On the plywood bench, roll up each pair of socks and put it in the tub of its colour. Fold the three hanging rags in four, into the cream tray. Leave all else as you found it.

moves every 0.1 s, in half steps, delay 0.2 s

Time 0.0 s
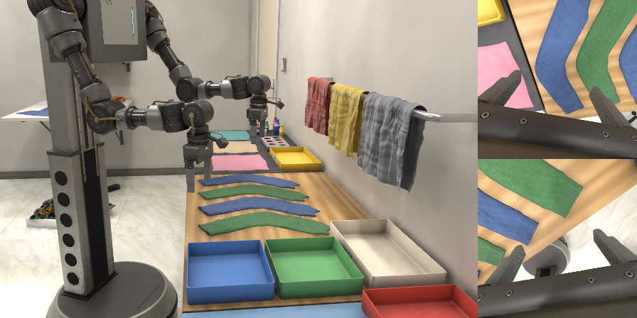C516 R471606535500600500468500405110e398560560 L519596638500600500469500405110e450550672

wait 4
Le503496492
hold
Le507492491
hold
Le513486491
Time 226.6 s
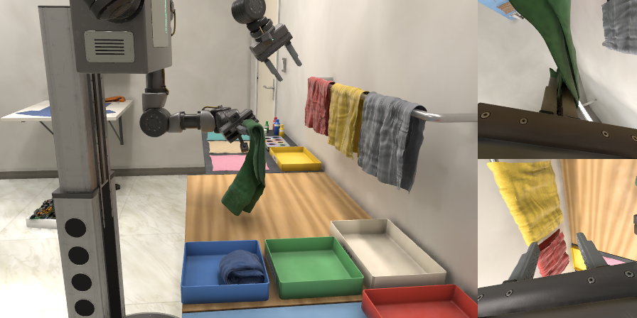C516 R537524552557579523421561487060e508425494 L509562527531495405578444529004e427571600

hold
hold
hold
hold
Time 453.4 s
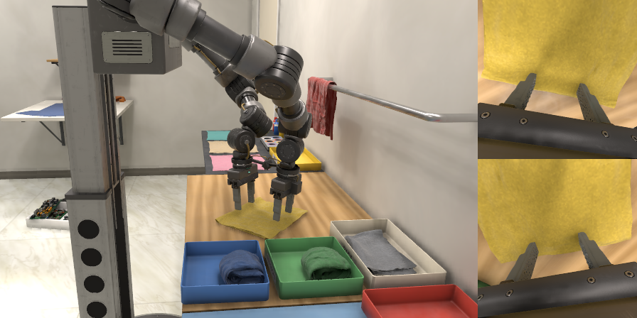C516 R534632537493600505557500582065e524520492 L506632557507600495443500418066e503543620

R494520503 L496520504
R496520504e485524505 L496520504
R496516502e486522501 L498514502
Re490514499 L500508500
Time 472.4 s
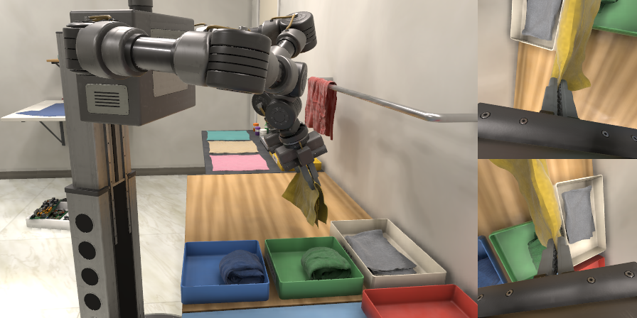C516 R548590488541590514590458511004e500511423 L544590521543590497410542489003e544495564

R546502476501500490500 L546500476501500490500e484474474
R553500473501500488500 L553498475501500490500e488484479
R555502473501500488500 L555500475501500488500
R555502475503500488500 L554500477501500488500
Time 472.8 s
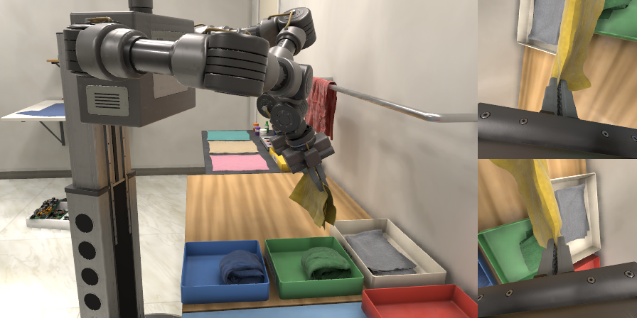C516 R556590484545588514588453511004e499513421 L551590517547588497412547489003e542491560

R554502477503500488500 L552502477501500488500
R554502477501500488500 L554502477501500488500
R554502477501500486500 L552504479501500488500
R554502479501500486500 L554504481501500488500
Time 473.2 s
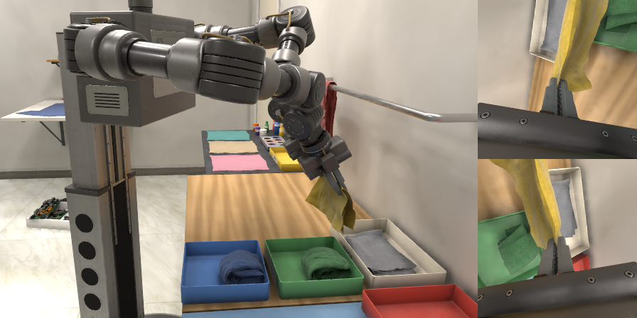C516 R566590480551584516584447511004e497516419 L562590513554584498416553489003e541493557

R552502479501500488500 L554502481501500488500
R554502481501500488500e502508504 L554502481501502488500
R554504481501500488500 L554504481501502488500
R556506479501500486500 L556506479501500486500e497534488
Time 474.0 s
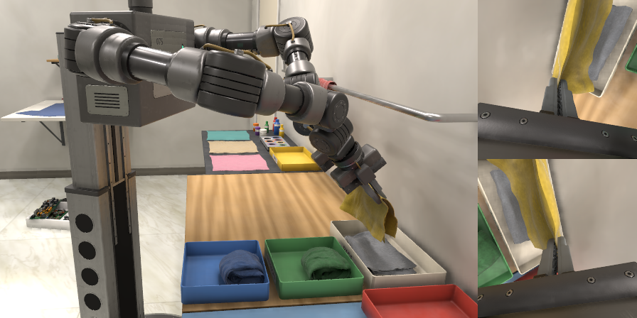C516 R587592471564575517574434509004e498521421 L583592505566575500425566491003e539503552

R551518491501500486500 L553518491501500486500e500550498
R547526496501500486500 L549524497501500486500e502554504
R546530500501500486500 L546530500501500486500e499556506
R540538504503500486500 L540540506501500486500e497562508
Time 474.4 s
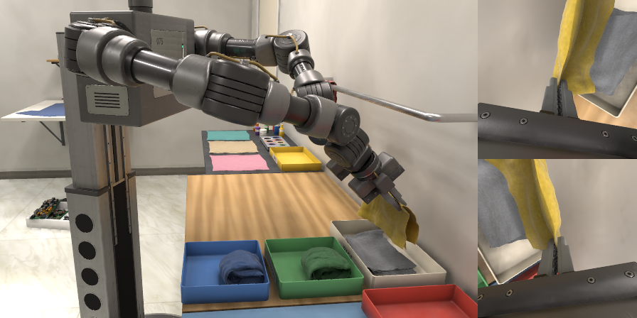C516 R598595469570569517569428509004e500526425 L594595502572569501431572492003e539513552

R534542505504500484500 L534544505502500484500e494560503
R526544504502500480500 L527544507502500480500e488564499
R520538504502500476500 L520538502502500476500e486562499
R512528501502502476500 L510530501502500476500e486552499
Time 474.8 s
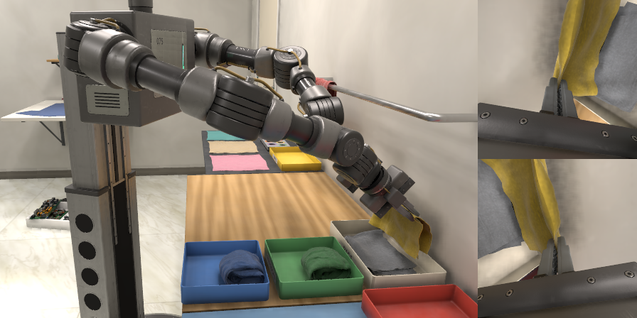C516 R605602469575563519563423508004e501532430 L601601502577564501437577492003e538521552

R504520500504502480500 L504522500502500480500e488544501
R500510500501500486500 L500512502501502486500e492522499
R498506502501500494500 L498506502501500494500e496510500
R500498500
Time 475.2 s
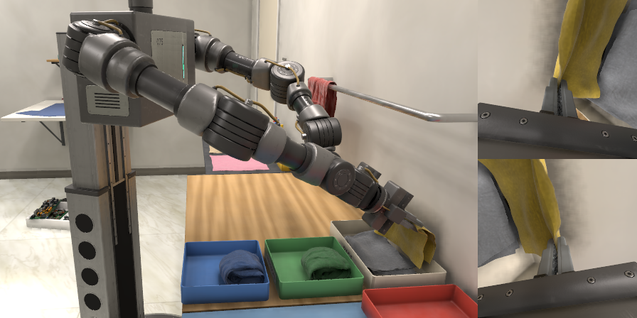C516 R608608470584551519551414506004e498543433 L604608503586551502449586493003e535533552

hold
L500500500
hold
hold
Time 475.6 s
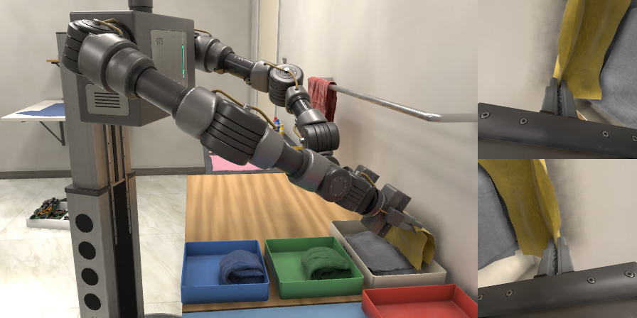C516 R608608470585550519549413506004e498543433 L603608503587550502450587494003e535533552

hold
hold
hold
hold
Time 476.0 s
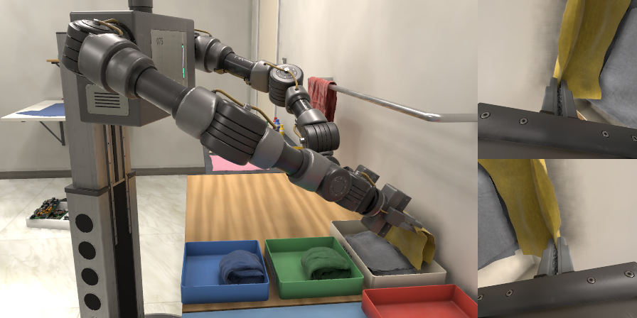C516 R608608470585550519550413506004e498543433 L604608503587550502450587494003e535533552

hold
R500500500
hold
hold
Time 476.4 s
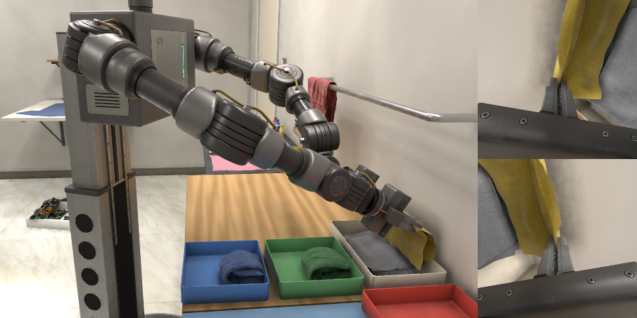C516 R608608470585550519550413506004e498543433 L604608503587550502450587494003e535533552

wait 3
R506500501500500498500 L508500501500500498500
R514502501500500496500 L516502502501500494500
R520506502501500494500 L520508504501500492500e496518504
R520510502501500492500 L520512504501500492500e495522506
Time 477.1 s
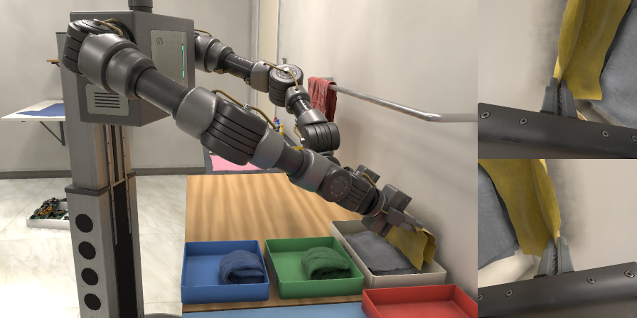C516 R609608470585549519549413506004e499544434 L605608503587549503452587494003e534533551

R514512501 L514514503e495522506
R504514500500500496500 L504512500e496518504
R492512497 L490512499e499514508
R480510496 L482508498e503510512
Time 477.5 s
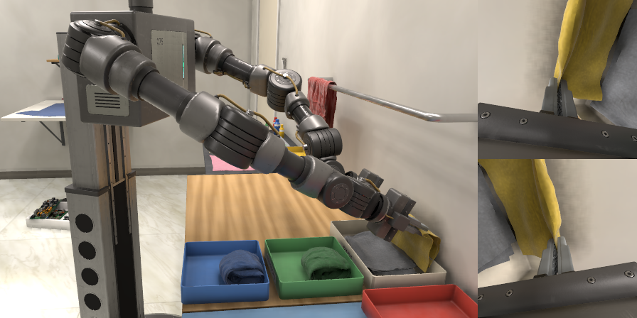C516 R612611470587546520546411506004e499547439 L608611503589546503454589494003e533538552

R476504496500500502500 L478504498500500502500e505502511
R474500497500500504500 L476504498500500504500
R476500498499500506500 L474502497499500506500
R476500496499500508500 L474502497499500508500
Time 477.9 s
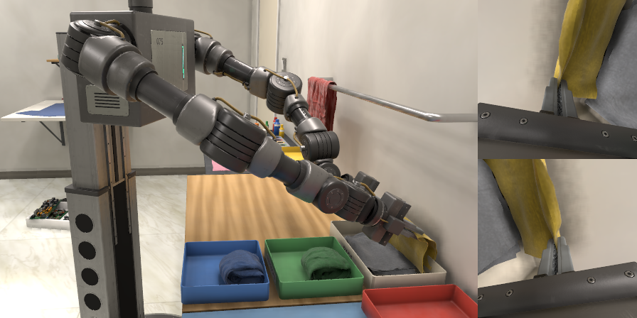C516 R608612470586547520547412506004e497547435 L604612503588547502453588494003e534539554

R476502496499500508500 L474502497499500508500
R476504496499500508500 L476504498499500508500
R476508498497500510500 L476506498499500510500
R476508496497500510500 L478508498499500510500
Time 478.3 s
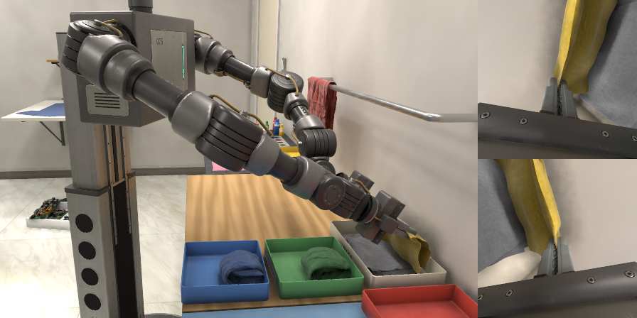C516 R603613469584551520551414506004e496545430 L599613502586551502449586493003e535538555

R478508498499500512500 L478508498499500510500
R478510498499500510500 L478510498499500510500
R480510496499500510500 L478512498499500512500
R478514496499500512500 L480514498499500512500
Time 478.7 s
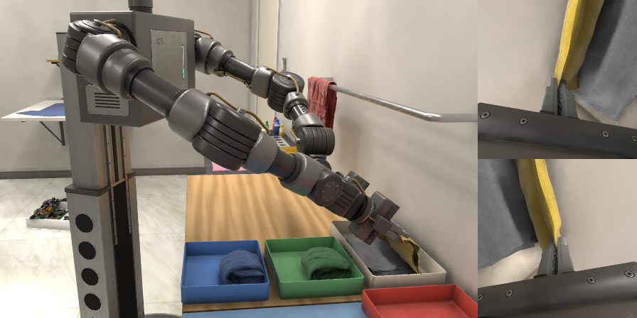C516 R599614469580557519557418507004e495543428 L595614502582557501443582493003e535539556

R484510498499500510500 L484512498499500510500
R488508499499500508500 L488508499499498506500
hold
R498502500 L498502500500500502500
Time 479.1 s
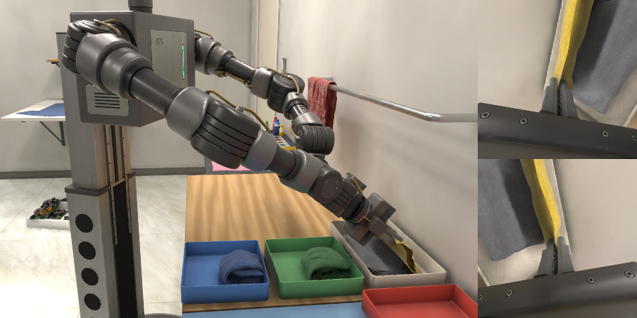C516 R596616468576562519562422508004e495542427 L592617501578562501438578492003e535539557

hold
hold
hold
hold
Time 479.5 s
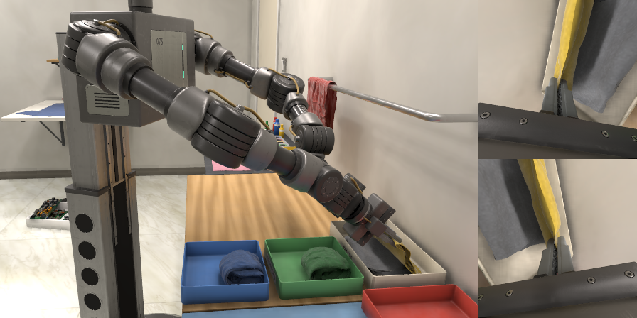C516 R596617468576563519562422508004e495542427 L591617501578563501437578492003e535539557

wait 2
R496504500498500504500 L496502502500500502500
R492508499497500506500 L492506501500498504500
R486512499497500510500 L486512501499498510500
R482516498499500514500 L482516498499500514500
R482518496498500516500 L482518498498500516500
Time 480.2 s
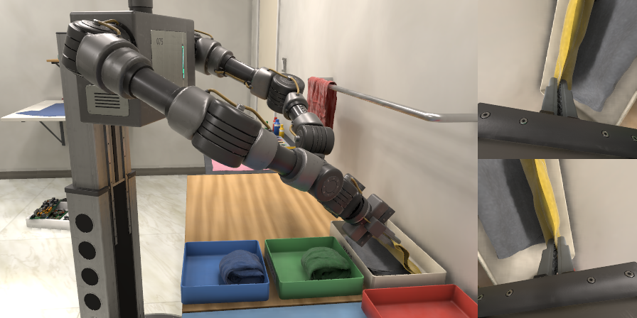C516 R594618468574565518565424509004e495542427 L590618501576565501435576491003e535540557

R484518498498500518500 L482518498498500516500
R484518498496502518500 L482520498498500518500
R482518498496502518500 L482520498498500518500
R482520498498500520500 L482520498498500520500
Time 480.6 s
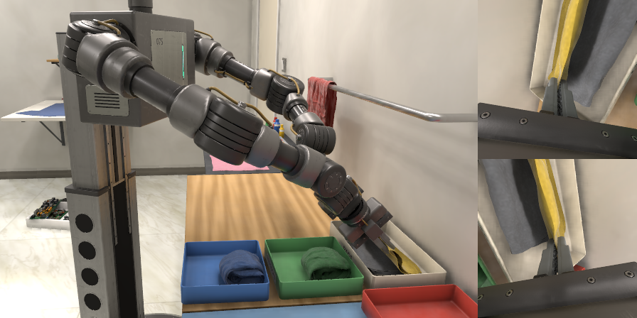C516 R591622468566573517573432509004e497541428 L587621501569573500428568491003e535541557

R482520498498500520500 L484520498496500520500e500498498
R484520496498500522500 L484520498496500522500
R484522498496500522500 L486520499498500520500
R486522499496500522500 L486522499498500522500
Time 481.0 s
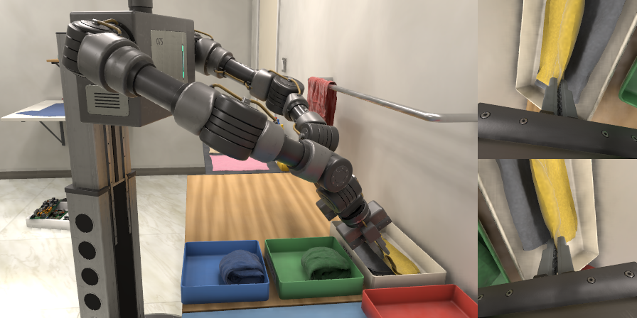C516 R588626467556581516581442510004e499540431 L584625500559581499419558490003e535541557

R486522499496500520500 L488522501498500520500
R490518499498500518500 L490518499496500518500
R494512499499500514500 L492514499499500514500
R496506500
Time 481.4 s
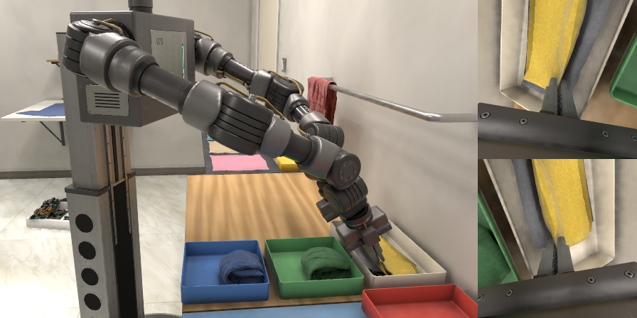C516 R585630467545588515588453511004e502539438 L581629500548588497413547489003e534542557

hold
L498500500
hold
hold
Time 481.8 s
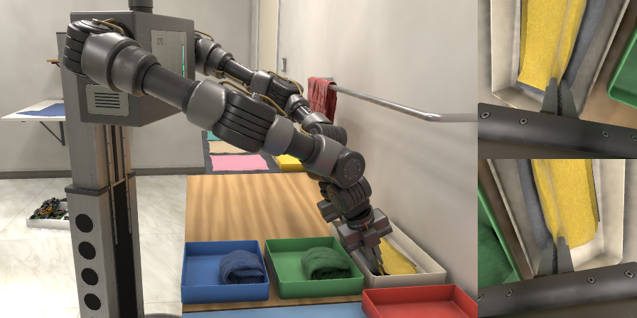C516 R585631467542590514589456511004e503539440 L581630500545589497411544489003e534542556

hold
hold
L502500500
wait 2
L500500502
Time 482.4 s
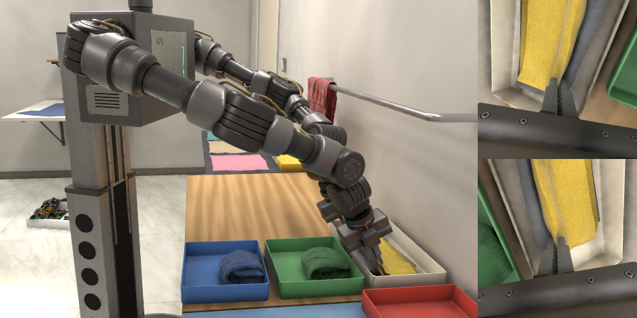C516 R585631467542589514589456511004e503539440 L581631500545589497411544489003e534542556

hold
hold
R500500500500500502510 L500500500500500500510
R502500500500502500508 L502500500500500500509
R504498500500502500516 L502500500500502500517
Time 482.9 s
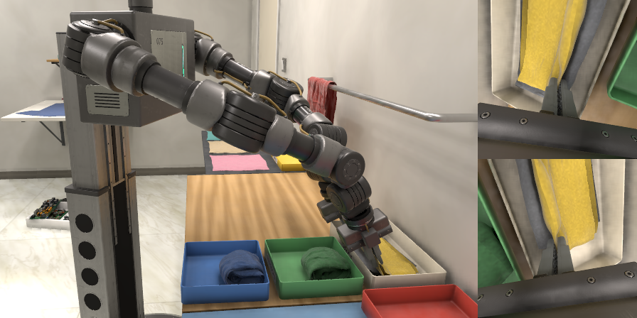C516 R585631467542590514589456511004e503539440 L581631500545589497411544489003e534542556

R506496501 L504498500
R506496501500500500510 L506496503500500500510
R506496501 L508496503
R504496500 L506496501
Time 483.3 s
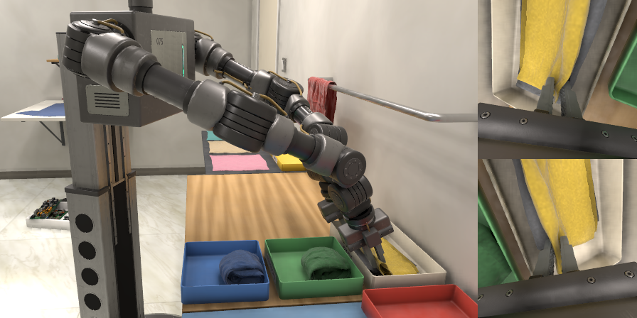C516 R586630467542590514589456511022e504539441 L582630500545589497411544489012e534542556

R500492500 L500492498
R494486499 L494486497
R488478499e497480474 L488478499
R484472498e497478470 L484470498
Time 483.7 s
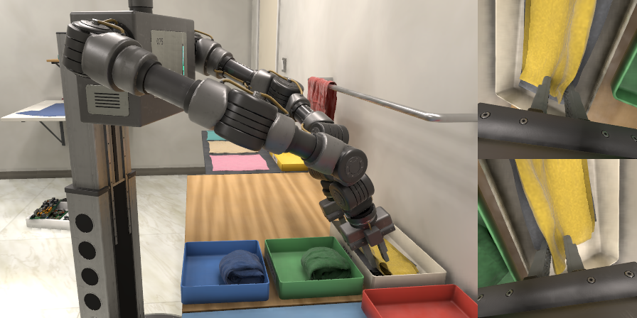C516 R586629467542590514589456511022e504538440 L582629500545589497411544489022e534541556

R484470498e493474467 L482468498
R484468498 L484468498
R482468498 L484468498
R482468498 L484468498
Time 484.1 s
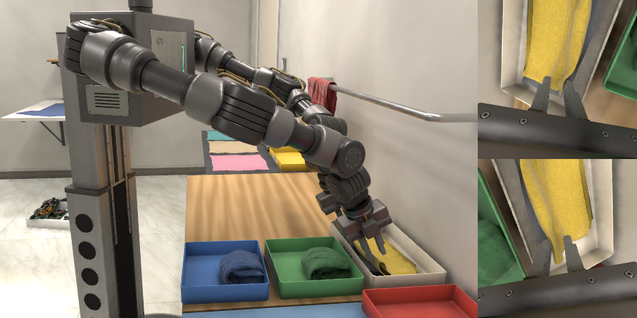C516 R583623467542590514589456511022e503534434 L579623500545589497411544489022e537539558

R482470498 L480468498
R480470498 L478470498
R478470498 L478472498
R476472496 L478474498
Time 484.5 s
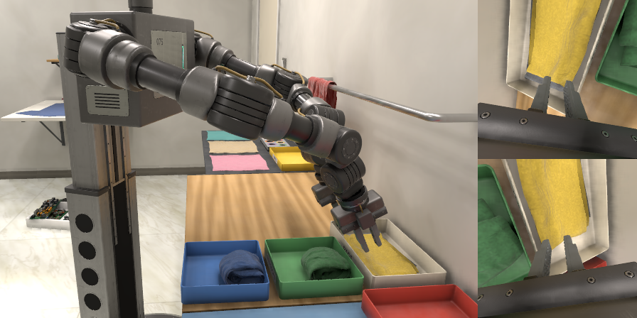C516 R580617466542590514589456511022e501530429 L575617499545589497411544489022e538536560

R474474497 L476474498
R476474496 L476474498
R480478498 L478478496e503482494
R484484498 L484484498e503478492
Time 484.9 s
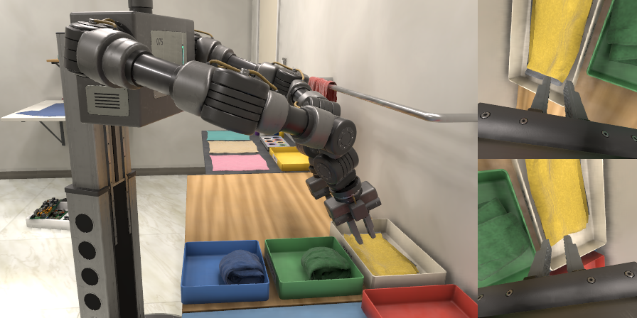C516 R575612466542590514589456511022e498527423 L571612499545589497411544489022e539534560

L490492499
R496498500
hold
hold
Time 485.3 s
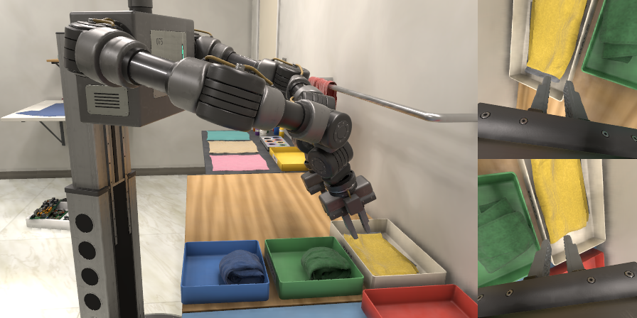C516 R573610465542590514589456511022e497525421 L569610499545589497411544489022e539531559

R500496500 L500498500
R498486500e500486500 L498486500e500488500
R498472500e500470500 L498470500e500472500
R500456500e500456500 L500454500e500456500
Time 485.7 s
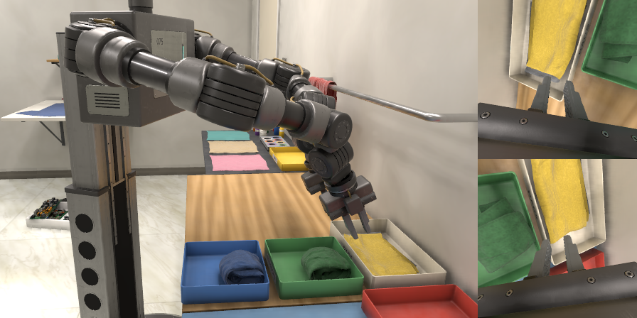C516 R573610465542590514589456511022e497525421 L569610499545589497411544489022e539531559

R500444502e500448498 L500444502e502448500
R500444502e500450498 L500446502e502450500
R498450500e500452498 L500452500e500454500
R500456500e500456500 L500456500e500456500
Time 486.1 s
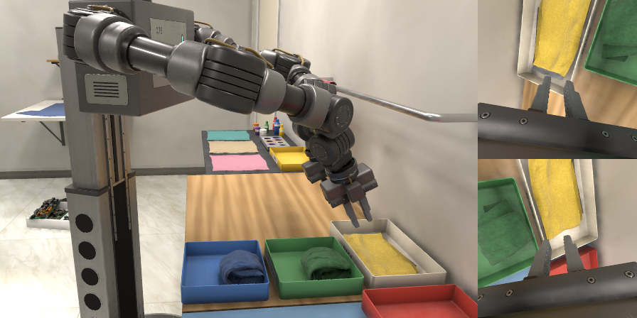C516 R573600465542590514589456511022e497516421 L569600499545589497411544489022e539522559

R500458500e500458500 L500458500e500458500
R500458500e500458500 L498458500e500458500
R500456500e500456500 L500458500e500458500
R500456500e500456500 L500458500e500458500
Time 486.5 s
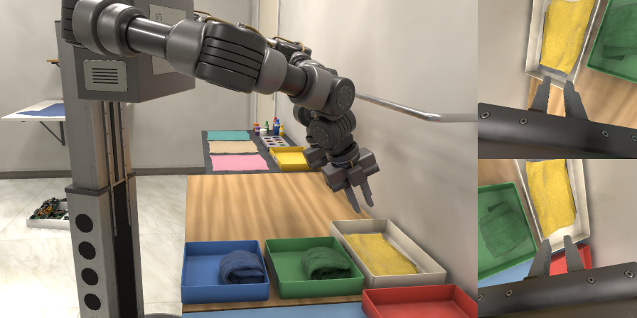C516 R573592465542590514589456511022e497507421 L569592499545589497411544489022e539514559

R500460502e500460500 L500460502e500460500
R500462502e500462500 L500462500e500462500
R500464500e500464500 L500462500e500462500
R500466500e500466500 L500466500e498464500
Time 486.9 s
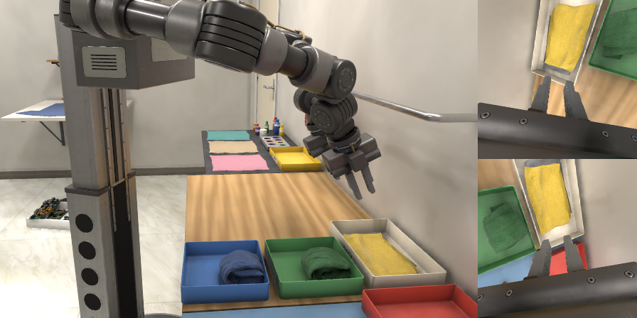C516 R573584465542590514589456511022e497499421 L569584499545589497411544489022e539506559

R500476500e500472502 L498476500e498470500
Re498486502
hold
hold
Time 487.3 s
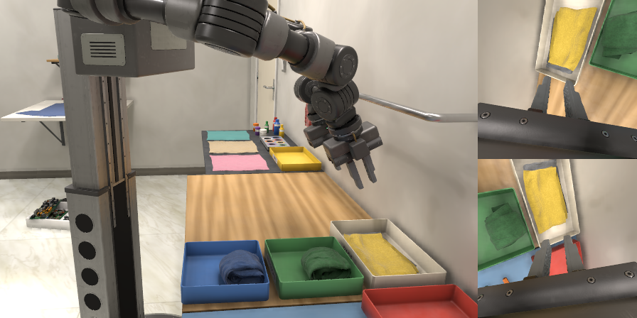C516 R573579465542590514589456511022e497494421 L569579499545589497411544489022e539500558

hold
hold
R495486506500504500503 L493484507500504502503
R489470515500506502508 L486468517500506502507e517466516
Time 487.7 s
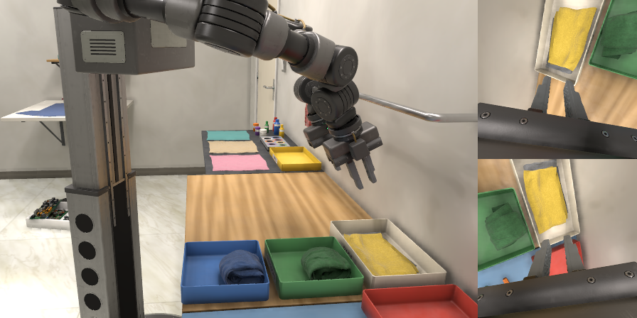C516 R573579465542590514589456511022e497494421 L569579498545589497411544489022e539500558

R481450526502510502500 L477446528500510504500e527438529
R479438534502514504505 L474434538502514504508e531418535
R476430540502516504500 L474426544502516504500e530410543
R476430542499516506505 L477426546502516504506e526402545
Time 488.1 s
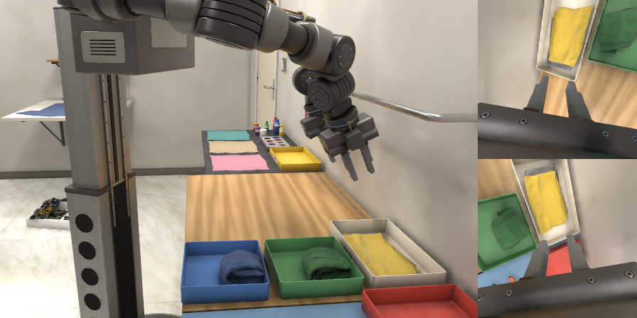C516 R570571469542590512590457505035e498490421 L565571503543590494410542495035e543490563

R476428544502516504500 L481426550501516506500e521398548
R473428546501516506506 L485426551501518506505e515394554
R473428550501516506500 L489428553501518506500e507390553
R473428552499516506504e524434541 L491428555503518506504e500392558
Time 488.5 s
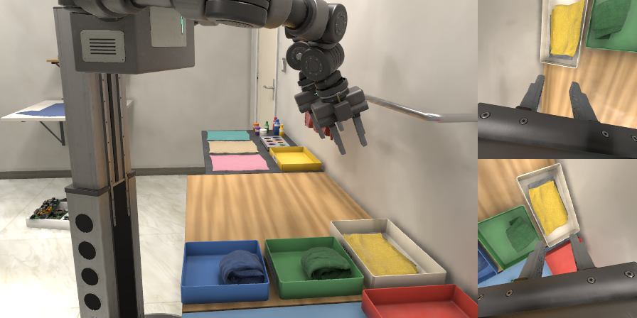C516 R565558477540591509592460495046e501482424 L562557512539591491408540505046e548472573

R475428552502518504500e524414546 L496430558503518508500e499412570
R473430554501520506505e519402552 L505430557501520508504e500436582
R473434554501520506500e516402560 L516436560501520508500e499452588
R475436556501520508504e512404565 L524438561501520506504
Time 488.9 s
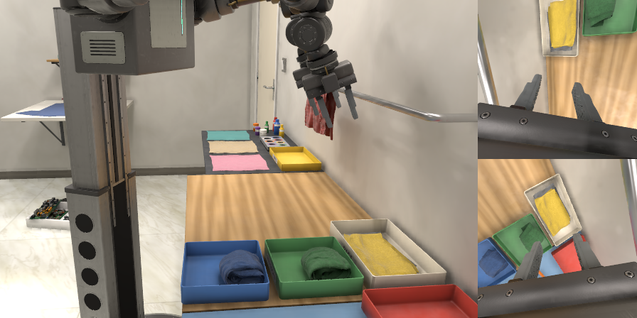C516 R560544487538592505592463483054e505468432 L561544522534593487408536517054e548455585

R477440554501518506500e506414563 L532442561501518506500
R477444552501518506500e502422562 L535446558501516506500
R480454542502514504500e499440552 L532456547500514504500
R485466531502512504500e498454542 L525468535500510502500
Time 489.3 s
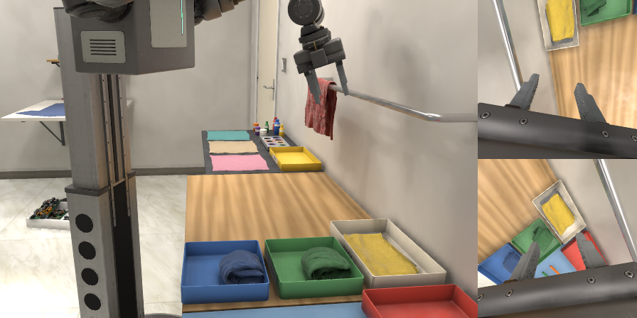C516 R556533497534594501590467472058e507451444 L566532534528595484410532528058e547448602

R492482515e498474524 L514484517
R497492506 L508494505502502500503
hold
hold
